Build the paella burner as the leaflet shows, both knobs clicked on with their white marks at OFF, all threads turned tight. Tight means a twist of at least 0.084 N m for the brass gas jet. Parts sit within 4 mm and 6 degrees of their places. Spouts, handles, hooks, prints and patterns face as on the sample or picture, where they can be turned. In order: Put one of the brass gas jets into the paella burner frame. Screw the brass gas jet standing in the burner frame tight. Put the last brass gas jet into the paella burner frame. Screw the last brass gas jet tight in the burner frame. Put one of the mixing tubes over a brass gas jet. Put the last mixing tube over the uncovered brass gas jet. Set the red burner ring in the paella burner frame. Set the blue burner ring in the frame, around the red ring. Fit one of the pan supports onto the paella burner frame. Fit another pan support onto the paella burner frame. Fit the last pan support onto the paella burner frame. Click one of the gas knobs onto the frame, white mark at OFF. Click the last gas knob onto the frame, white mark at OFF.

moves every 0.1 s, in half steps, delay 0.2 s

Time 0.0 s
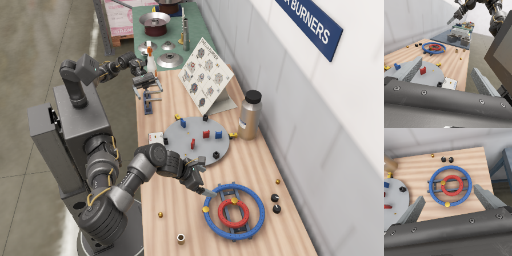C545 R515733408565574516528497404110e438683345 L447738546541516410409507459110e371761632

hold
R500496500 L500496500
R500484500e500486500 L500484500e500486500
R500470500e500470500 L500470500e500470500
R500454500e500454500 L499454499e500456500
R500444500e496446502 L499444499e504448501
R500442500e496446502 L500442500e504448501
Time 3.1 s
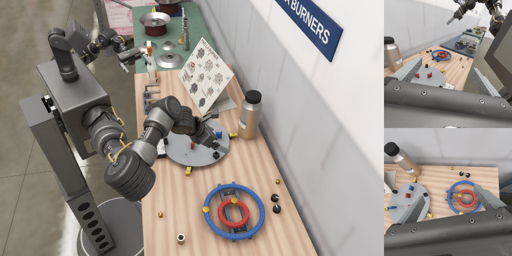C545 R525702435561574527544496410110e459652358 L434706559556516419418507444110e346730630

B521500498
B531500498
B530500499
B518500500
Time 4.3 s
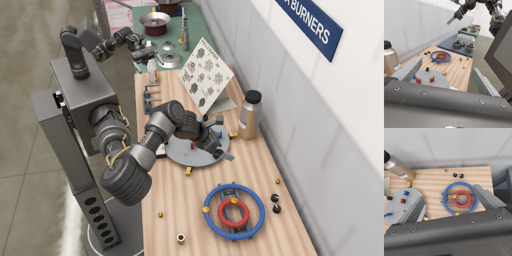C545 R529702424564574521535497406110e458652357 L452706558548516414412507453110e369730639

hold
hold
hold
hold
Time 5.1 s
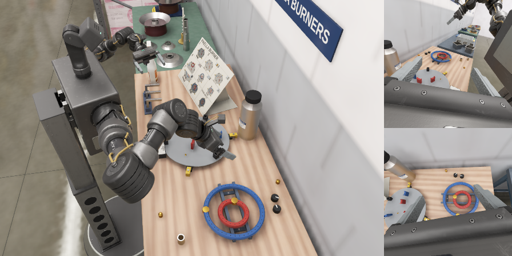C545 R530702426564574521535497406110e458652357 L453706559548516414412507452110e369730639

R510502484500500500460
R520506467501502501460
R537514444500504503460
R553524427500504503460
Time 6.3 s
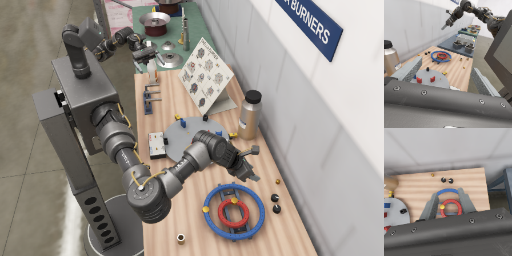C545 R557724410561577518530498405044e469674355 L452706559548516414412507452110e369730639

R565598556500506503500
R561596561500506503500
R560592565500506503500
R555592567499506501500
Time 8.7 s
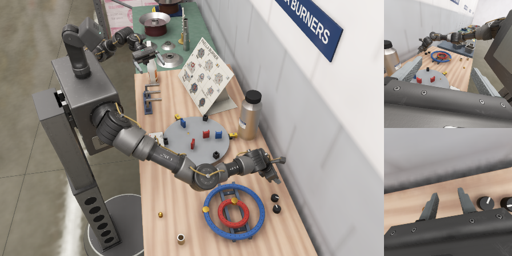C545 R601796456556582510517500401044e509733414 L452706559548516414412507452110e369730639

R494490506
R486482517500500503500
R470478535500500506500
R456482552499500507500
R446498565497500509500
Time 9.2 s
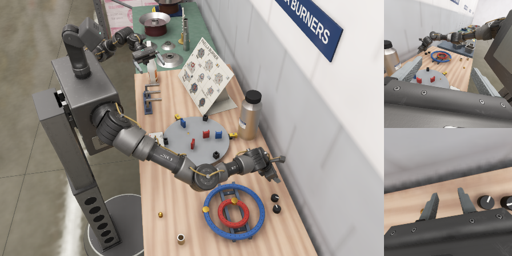C545 R599795457556582510517500401044e509733413 L452706559548516414412507452110e369730639

R447514568497500509500
R459520555497500509500
R474520536
R488512516500500503500
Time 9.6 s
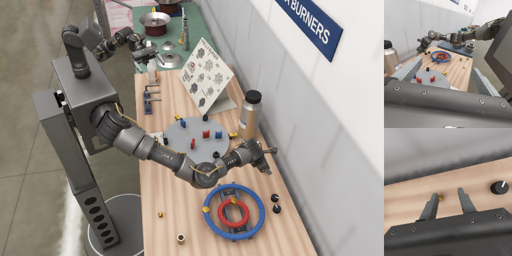C545 R590794469552585509517500401044e509735418 L452706559548516414412507452110e369730639

hold
hold
R500500500
hold
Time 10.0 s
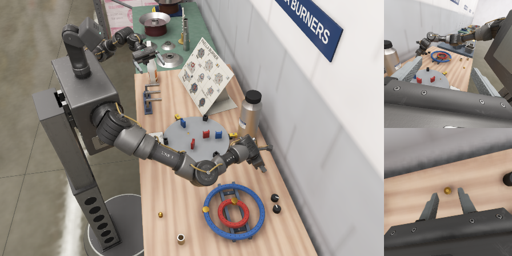C545 R587797474550586508517500401044e509737421 L452706559548516414412507452110e369730639

R503504503
R506512503
R510524504
R514536505
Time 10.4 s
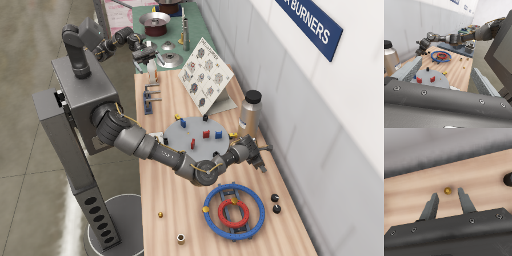C545 R587797474549587508517500401044e509737421 L452706559548516414412507452110e369730639

R514540505
R510532504
R507518501
hold
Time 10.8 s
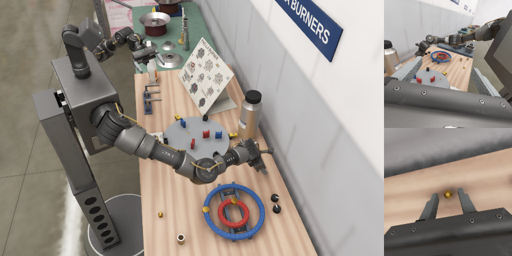C545 R589804475549587508517500401044e509738424 L452706559548516414412507452110e369730639

hold
hold
R500500500500502500460
R500500500500500500460
R499500501500500500460
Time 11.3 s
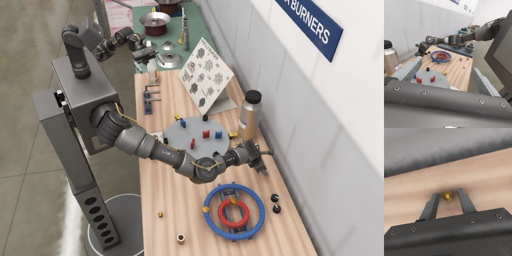C545 R590805475550586508517500401044e509738425 L452706559548516414412507452110e369730639

R500500500500500500460
hold
hold
R497496497
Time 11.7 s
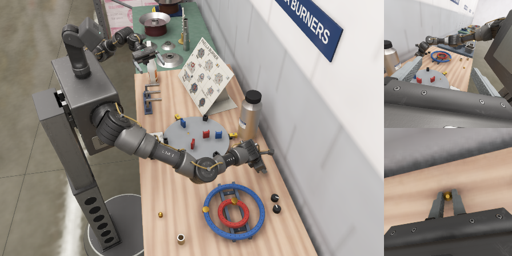C545 R590805475550586508516500401019e509738425 L452706559548516414412507452110e369730639

R491486495500498500500
R474472492500494500500
R450458489500488500500
R425450495500484500500
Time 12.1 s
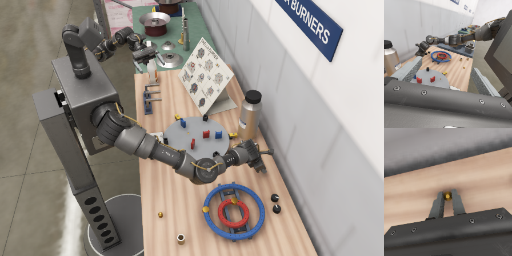C545 R589804474550586509517500401018e509738424 L452706559548516414412507452110e369730639

R404450511500480503500e479512452
R393456531500478503500e482514472
R392462549499478501500e494504489
R394466562500478500500e511482500
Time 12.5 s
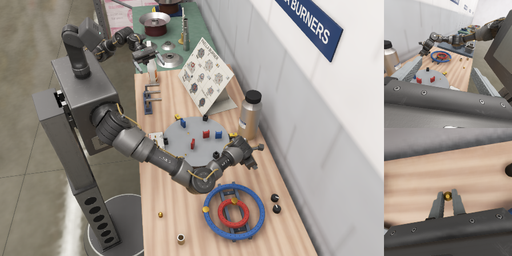C545 R574795475548587514528500404018e505739414 L452706559548516414412507453110e369730639

R396470569500478500500e524464509
R394474573500476503500e533456520
R394476576500476503500e536454537
R397480579500478503500e538452550
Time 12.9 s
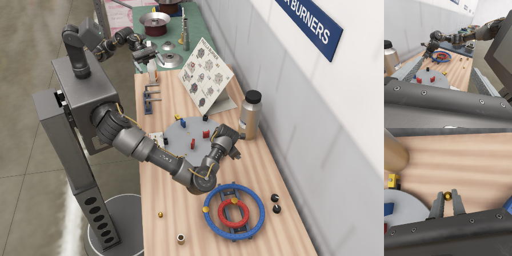C545 R553788487546586521542500409018e506737413 L452706559548516414412507453110e369730639

R400482582500478503500e537450566
R399484583499478501500e537448580
R399488586500476500500e533446590
R400492587500476500500e528444601
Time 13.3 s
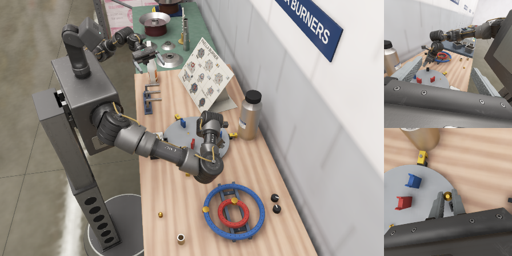C545 R534785502542587528555500417018e513728421 L452706559548516414412507453110e369730639

R402496586500478503500e520444610
R405502586500478503500e511446616
R406512584500478500500e502450620
R413524580500478500500e492458613
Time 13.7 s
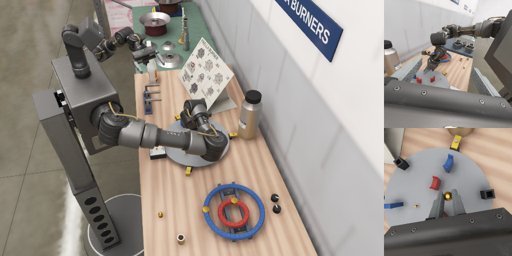C545 R514783519537587534567500426018e519718441 L452706559548516414412507452110e369730639

R423538573500478500500e483484594
R441546557499482501500e482514563
R461544535501486501500e482532527
R481530517501492501500
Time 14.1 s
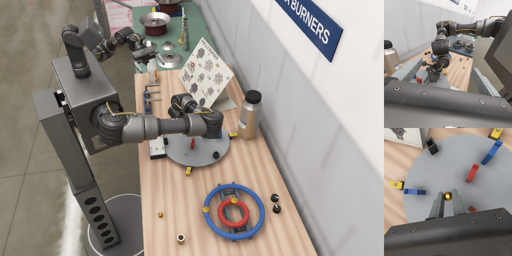C545 R498789534532587539578500437018e518710463 L452706559548516414412507452110e369730639

R493514504
hold
hold
hold
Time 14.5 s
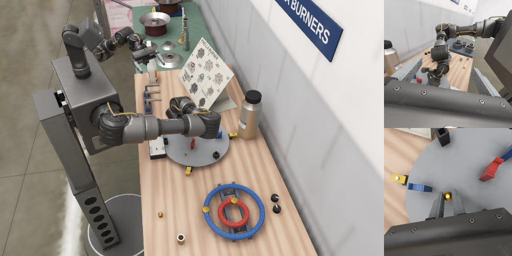C545 R494794538529587540580501441018e515714467 L452706559548516414412507452110e369730639

R500502500
R500504500
R500508497
R500512497500498497500
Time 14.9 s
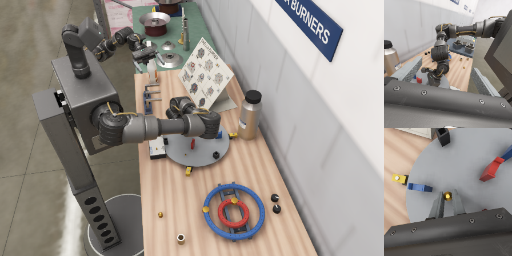C545 R494794538529587540580501441018e515715467 L452706559548516414412507452110e369730639

R500516497
R500518500
R500514500
R500510500
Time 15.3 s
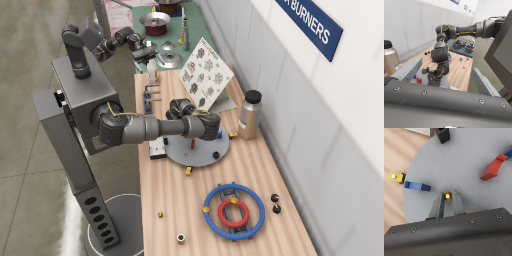C545 R494797538530586540581499441018e515716466 L452706559548516414412507452110e369730639

hold
hold
hold
hold
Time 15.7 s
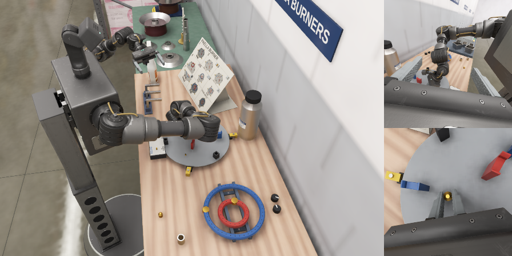C545 R494799538530586541581500441018e515718466 L452706559548516414412507452110e369730639

R499502501500500500510
R499502501500500500508
hold
R500502500
R500500500497500503500
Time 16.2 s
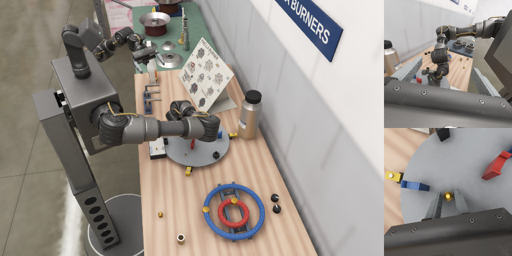C545 R494799538530586540581500441028e515718466 L452706559548516414412507452110e369730639

R500500497493500504500
R500500500485500510500
R499502499476500516500
R499500499471500522500
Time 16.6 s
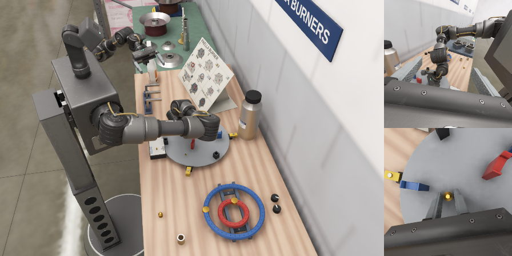C545 R494799538528588538581500441026e514718467 L452706559548516414412507452110e369730639

R497500497467500523500
R497502497465500525500e487472548
R498504496465500525500e484464554
R500502497471500522500e483466553
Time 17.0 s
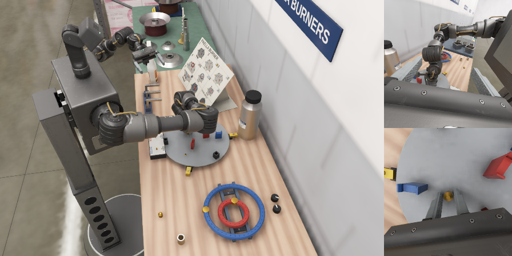C545 R494799537514597519581500441026e513713473 L452706559548516414412507452110e369730639

R499500499478502515500e484472543
R499500499486500509500
hold
R500500497499500501500
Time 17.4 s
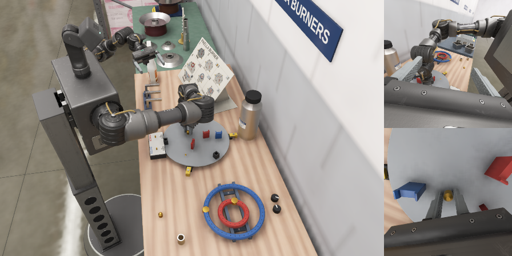C545 R493800537501600501581499441026e510707483 L452706559548516414412507452110e369730639

hold
R500500500
R499500501500494500500
R499500501500460500500
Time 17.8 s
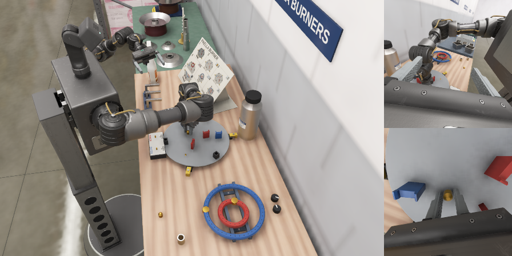C545 R493800537500600500581500441026e510707484 L452706559548516414412507452110e369730639

R500500500500424500500
R501500499500400500500
R501500499500394500500e499468510
R500500500500394500500
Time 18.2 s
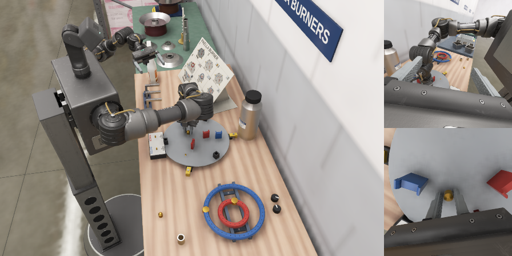C545 R493800537500600499596500471026e509705485 L452706559548516414412507452110e369730639

R500498500500394500500
R499500499499396501500
R500500500500396500500
R500500500500396500500
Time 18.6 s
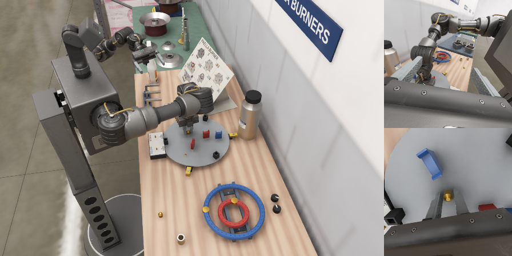C545 R493800537501600500591500541026e509699487 L452706559548516414412507452110e369730639

R500498500500396500500
R499498499499396501500
R500498500499394501500
R500500500500394500500
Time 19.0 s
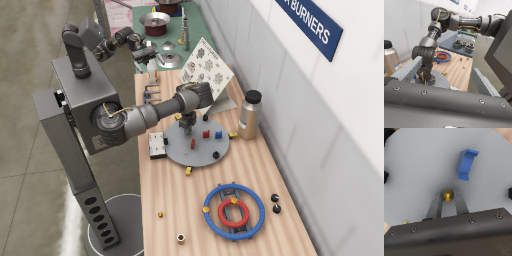C545 R493800537501600500543500590026e508694490 L452706559548516414412507452110e369730639

R500500500500402500500
R500500497500434500500
hold
R500500500500494500500
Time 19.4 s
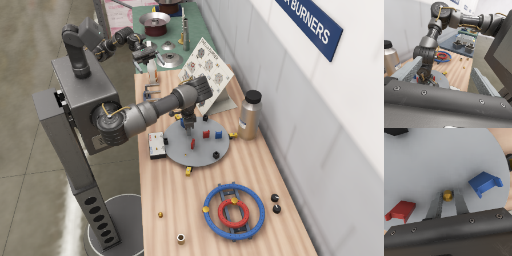C545 R493800537501600500477501597026e506689493 L452706559548516414412507452110e369730639

hold
R500500500
R500500500500500500474
hold
hold
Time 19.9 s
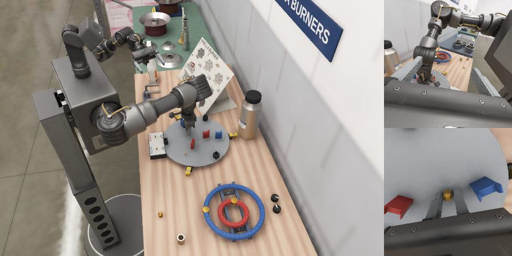C545 R493800537501600500470500595026e506688493 L452706559548516414412507452110e369730639

hold
hold
hold
R500500500500526500500
R500500500501568501500
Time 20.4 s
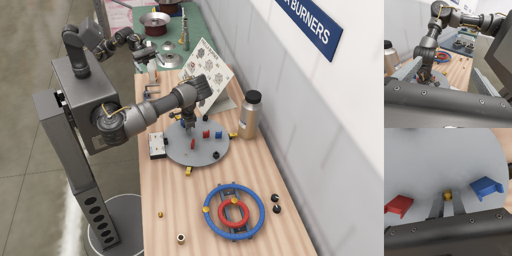C545 R493800537501600499470501595019e506688493 L452706559548516414412507452110e369730639

R500500500501604501500e512522487
R500500500500618500500
R500500500501618499500
R500500500501618499500
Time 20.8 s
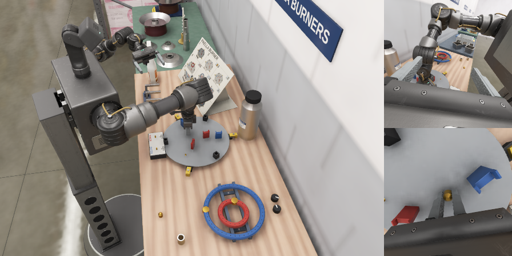C545 R493800537500600499509501600019e507691492 L452706559548516414412507452110e369730639

R500500500501620499500
R500500500501622499500
R500500500501622499500
R500500500501620499500
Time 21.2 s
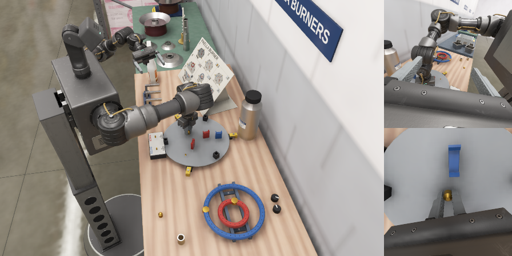C545 R493800537500600499577501563019e509697489 L452706559548516414412507452110e369730639

R500500500501618499500
R500500500501618499500
R500500500500620497500e500524492
R500500500500622497500e500504497
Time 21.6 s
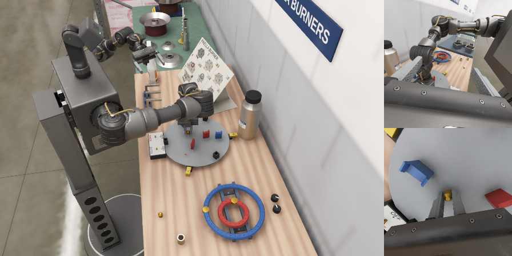C545 R493800537499600500599501487019e510703485 L452706559548516414412507452110e369730639

R500500500500622497500
R500500500500620497500e499496504
R500500500500622497500
R500500500499620499500e497496506
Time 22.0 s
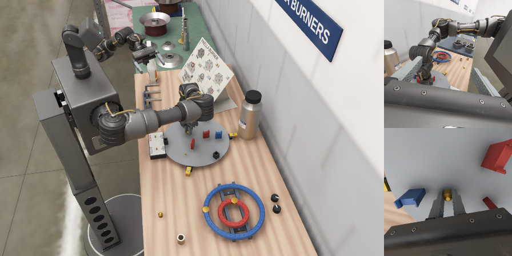C545 R493800537499600500559501419019e510706484 L452706559548516414412507452110e369730639

R500500500499620499500e497500506
R500500500499620499500e497492509
R500500500499622499500e499500501
R500500500499622499500e497496506
